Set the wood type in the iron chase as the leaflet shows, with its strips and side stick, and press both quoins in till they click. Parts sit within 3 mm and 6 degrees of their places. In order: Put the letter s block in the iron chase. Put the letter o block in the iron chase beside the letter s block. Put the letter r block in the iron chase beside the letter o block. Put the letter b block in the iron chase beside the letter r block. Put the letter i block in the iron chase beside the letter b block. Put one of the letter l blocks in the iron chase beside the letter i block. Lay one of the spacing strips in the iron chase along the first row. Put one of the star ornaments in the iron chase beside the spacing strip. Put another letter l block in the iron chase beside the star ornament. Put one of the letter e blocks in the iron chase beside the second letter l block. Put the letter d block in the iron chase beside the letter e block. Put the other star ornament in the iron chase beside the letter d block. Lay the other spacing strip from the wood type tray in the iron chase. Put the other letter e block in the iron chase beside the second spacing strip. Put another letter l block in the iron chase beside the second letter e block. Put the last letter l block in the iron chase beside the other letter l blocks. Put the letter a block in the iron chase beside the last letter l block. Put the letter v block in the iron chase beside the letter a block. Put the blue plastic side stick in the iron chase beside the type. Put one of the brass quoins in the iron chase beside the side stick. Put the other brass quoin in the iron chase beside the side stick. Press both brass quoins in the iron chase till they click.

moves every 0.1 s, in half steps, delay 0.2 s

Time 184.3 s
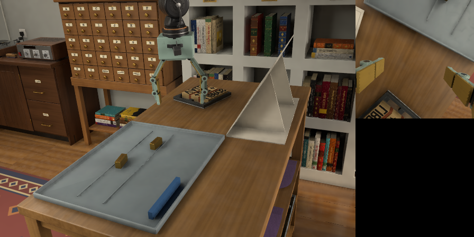C524 R494610540501600501400501507153e421435516

R486504370498462502500
R484506370496462502500
R484504370496462502500
R486506370496462502500
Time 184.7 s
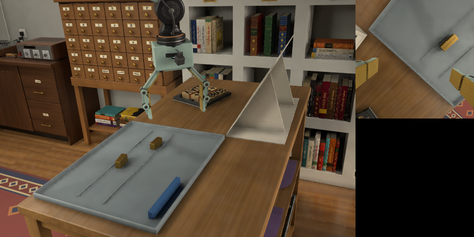C524 R491611513501600502402501478167e422430499

R486508368496462502500
R486508370496464502500
R484508370496464502500
R484510370496462502500
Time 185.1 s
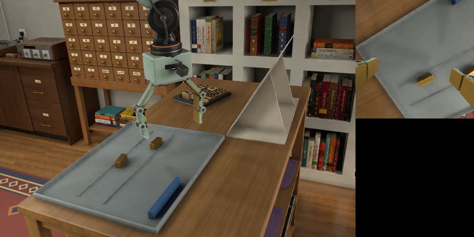C524 R488612485501600502413501451167e422429481

R484512370496462500500
R486512370496462500500
R486512370496462500500
R487512380496466502500
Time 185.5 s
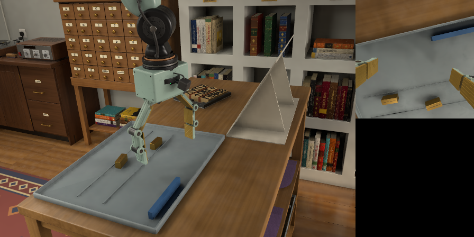C524 R484614457500600502431501428167e422429462

R489512399496472502500
R493512425496480500500
R496514451496488500500
R498514476496494500500
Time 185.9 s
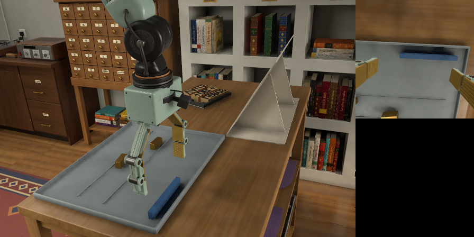C524 R481616432500600502452501412167e421431445

R501512492
R500506498
hold
hold
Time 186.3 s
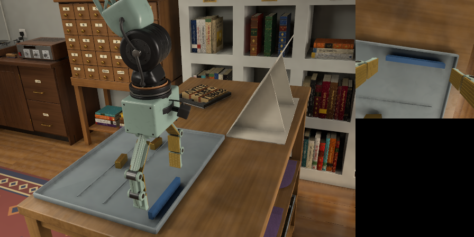C524 R481619426500600501457501410167e422434441

hold
R500508500
R500518500500500500495
R500524500
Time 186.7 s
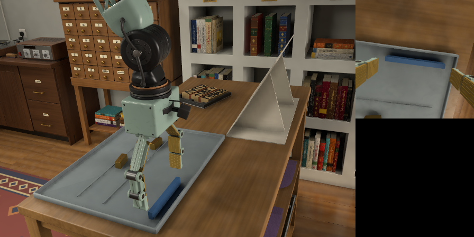C524 R481619425500600500457500410167e422434441

R500522500
R498514500
R500508500500500500484
hold
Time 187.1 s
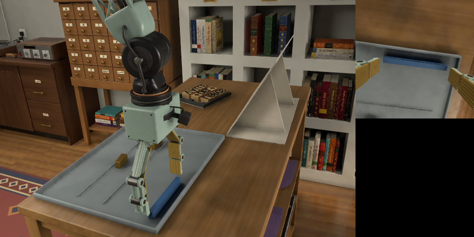C524 R481624425500600500457500410162e424437441

hold
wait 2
R500498500
R500496500
R500486500
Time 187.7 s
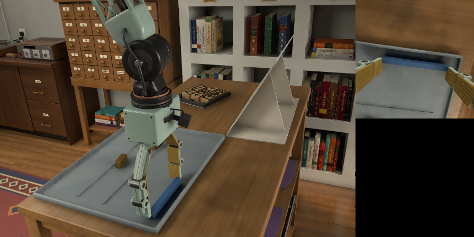C524 R481624426500600500457500410150e424437441

R500476500
R498464500
R500460504
R503464516500496500500
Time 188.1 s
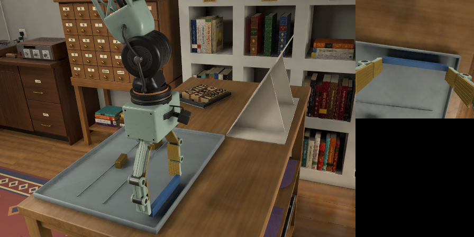C524 R481623425500600500457500410150e423435441

R505474535500492502500
R512482567500484502500
R517484600500478502500
R519488620500474500500
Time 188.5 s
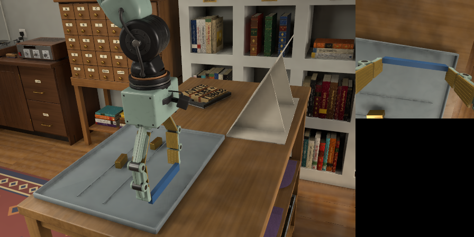C524 R481615429500600500460500409150e420430444

R519492626500474500500
R518492628502472500500
R520494630504472500500
R520496628504472500500
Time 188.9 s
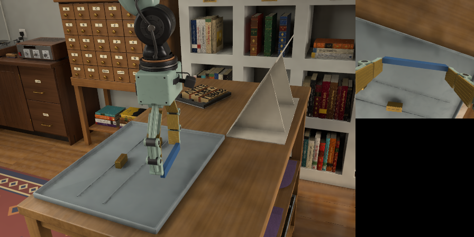C524 R485612452500600499477499403150e421428461

R520498628504472498500
R520498628504472498500
R520498628504474498500
R520500628504474500500
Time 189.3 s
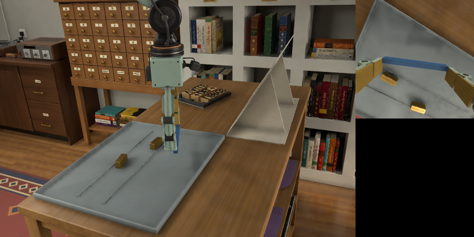C524 R488611476499600498495498400150e422428479

R522500629504472500500
R520502628504472498500
R520504628504472498500
R520504628504472498500
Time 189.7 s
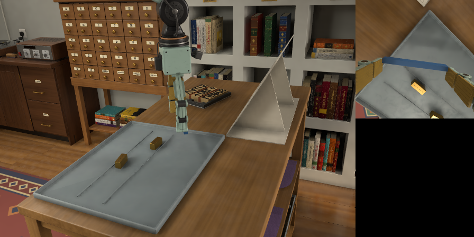C524 R493610507499600498518499402150e423432497

R522504629504472498500
R520506628504472498500
R520508628504472498500
R522508629502472498500
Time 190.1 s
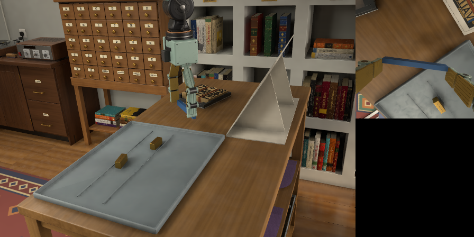C524 R497611534499600499538499407150e423437514

R520506628502474498500
R522508629504474498500
R521510624504472498500
R518510608504476496500
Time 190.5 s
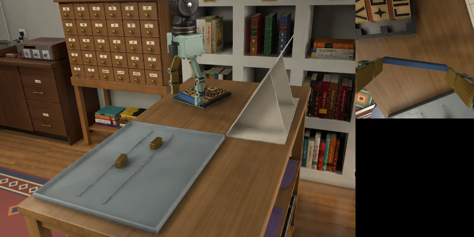C524 R501612562499600498556499417150e423446530

R514512588504482496500
R511512557504488496500
R507514535504492498500
R503512512
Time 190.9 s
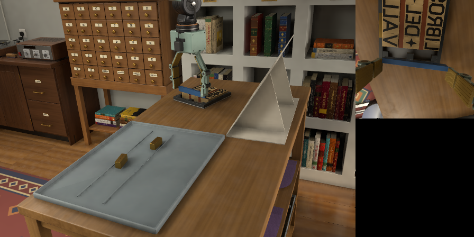C524 R504614585499600498569499428150e423456544

R504508502
R502504498
hold
hold
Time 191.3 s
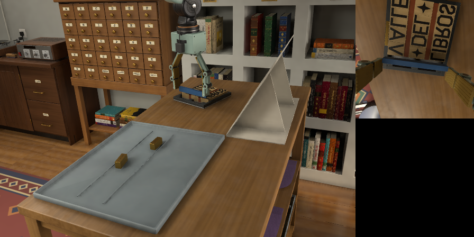C524 R505617590500600499572500431150e424459546

hold
R500508500496500498500
R500514500495500493500
R500516500
